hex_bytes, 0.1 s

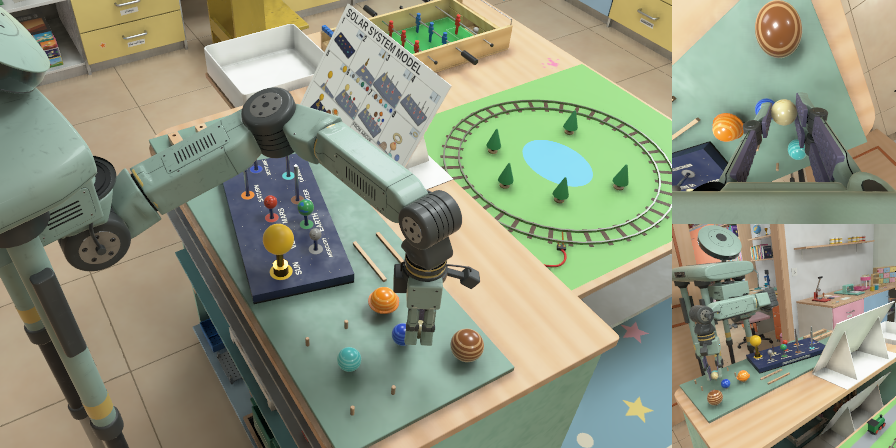R 136 928 727, 1 100 0, -7 0 -100, 29. Base. Camera 1029, 0 69 73, 100 0 0

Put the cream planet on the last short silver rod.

73C73779E800800800FFB800800800
